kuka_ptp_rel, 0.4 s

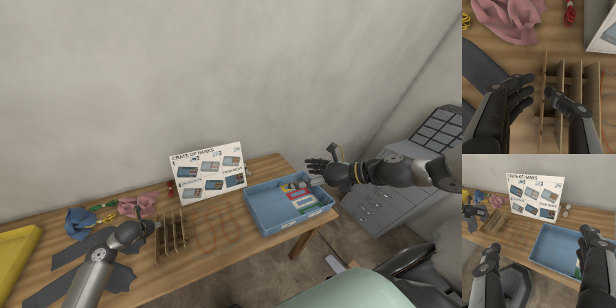R joints -4 147 -63 139 41 12 -173, 401 -394 406, 68 38 -62, 43 -90 -8, 126, tips 0 -75 145, 23 74 147, 0 74 147, -23 74 147. L joints 5 21 -14 104 -37 -70 148, 567 212 99, 50 1 -87, 2 -100 0, 16, tips 0 18 145, 23 -16 147, 0 -16 147, -23 -16 147. Torso joints 879. Base. Camera 134 -29 816, 72 -25 -64, -33 -94 0

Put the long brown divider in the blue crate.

R: PTP_REL {A1 0.03, A2 0.04, A3 -0.04, A4 0.07, A5 0.01, A6 -0.01, A7 -0.04}
L: PTP_REL {A1 1.68, A2 2.27, A3 -6.98, A4 -4.18, A5 7.97, A6 3.38, A7 -1.46}
